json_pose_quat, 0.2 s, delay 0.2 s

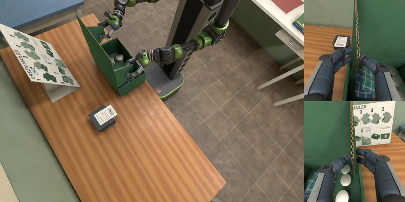R 521 -173 225, 91 -1 -41, -1 -100 0, 5, tips 0 -11 143, 12 11 145, -12 11 145. L 523 126 225, 91 0 -40, 0 -100 0, 5, tips 0 10 143, 12 -12 146, -12 -11 145. Base. Camera 727 479 934, -28 -19 -94, -79 60 12
{"right": {"position": [0.521, -0.173, 0.225], "rotation": [0.002, 0.838, -0.003, 0.545], "gripper": 0.005, "thumb": [0.000, -0.011, 0.143], "index": [0.012, 0.011, 0.145], "middle": [-0.012, 0.011, 0.145]}, "left": {"position": [0.523, 0.126, 0.225], "rotation": [0.002, 0.838, 0.000, 0.546], "gripper": 0.005, "thumb": [0.000, 0.010, 0.143], "index": [0.012, -0.012, 0.146], "middle": [-0.012, -0.011, 0.145]}, "base": [0.000, 0.000, 0.000]}

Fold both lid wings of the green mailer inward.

{"right": {"position": [0.517, -0.173, 0.213], "rotation": [0.003, 0.835, -0.003, 0.550], "gripper": 0.000, "thumb": [0.000, -0.008, 0.143], "index": [0.012, 0.009, 0.145], "middle": [-0.012, 0.009, 0.145]}, "left": {"position": [0.518, 0.125, 0.213], "rotation": [0.000, 0.835, -0.001, 0.550], "gripper": 0.000, "thumb": [0.000, 0.008, 0.143], "index": [0.012, -0.008, 0.145], "middle": [-0.012, -0.009, 0.145]}}
